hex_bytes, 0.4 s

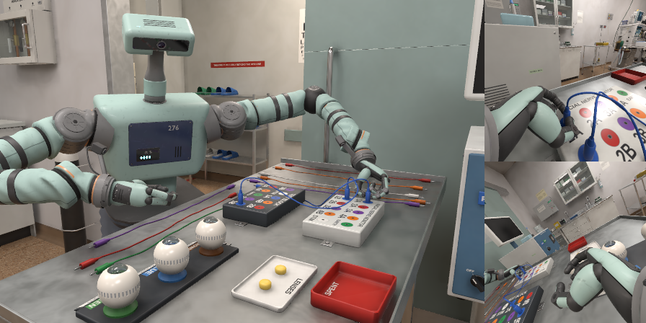R -143 224 735, 74 21 64, 64 5 -77, 10, tips 15 23 91, 15 55 91, 5 37 62. L 306 289 888, -44 72 -53, -75 2 66, 3, tips 18 -28 90, 16 -50 91, 5 -38 53. Base. Camera 1194, 0 21 98, 100 0 0

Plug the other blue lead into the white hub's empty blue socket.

8027FA7FD800800800DE280080080080080080080080080084B80C6BE800800800E568038278027F37D980180080780D800800800
